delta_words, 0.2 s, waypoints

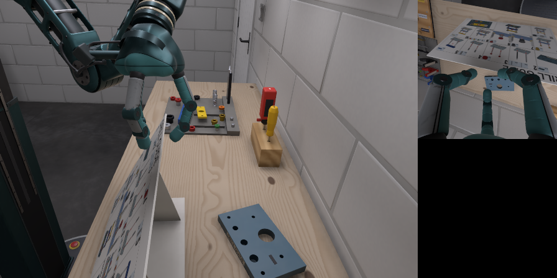R -79 220 387, 3 97 -23, 31 21 93, 46, tips 0 -31 153, 27 16 152, -27 16 152. Base. Camera 547, 2 51 86, 100 -4 0

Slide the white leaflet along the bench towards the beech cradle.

R left 6 up 1 near 2 tipaway 0i500500500m500500500 B500500499
